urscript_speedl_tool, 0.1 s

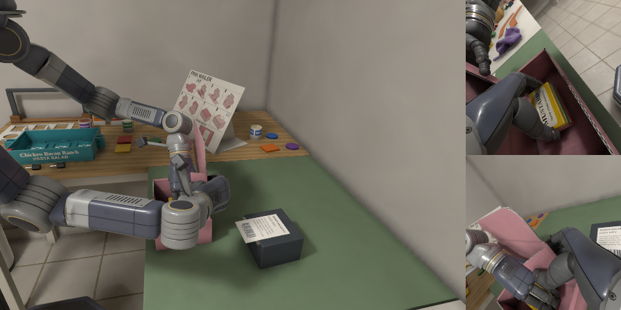R -60 397 620, -40 38 83, 89 -4 45, 27, tips 15 23 124, 20 64 124, 4 66 125, -12 68 122, -28 64 110. L -130 509 661, 1 100 -1, -24 1 97, 92, tips 15 6 124, 21 -102 125, 4 -100 125, -12 -100 122, -27 -96 106. Base. Camera 554, 2 45 89, 100 -4 0

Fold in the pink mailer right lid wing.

speedl(in_tool([0.003, 0.007, 0.004, 0.00, 0.00, 0.00]), a=5) # right
rq_move(215) # right
set_thumb([0.001, 0.020, -0.007]) # right
set_index([0.000, -0.027, -0.002]) # right
set_middle([0.000, -0.020, -0.005]) # right
set_ring([0.000, 0.000, 0.000]) # right
set_little([0.000, -0.018, 0.000]) # right
speedl(in_tool([0.000, 0.000, 0.000, 0.00, 0.00, 0.00]), a=5) # left
rq_move(49) # left
set_thumb([0.000, 0.000, 0.000]) # left
set_index([0.000, 0.000, 0.000]) # left
set_middle([0.000, 0.000, 0.000]) # left
set_ring([0.000, 0.000, 0.000]) # left
set_little([0.000, 0.000, 0.000]) # left
set_base([0.000, 0.000, 0.00])
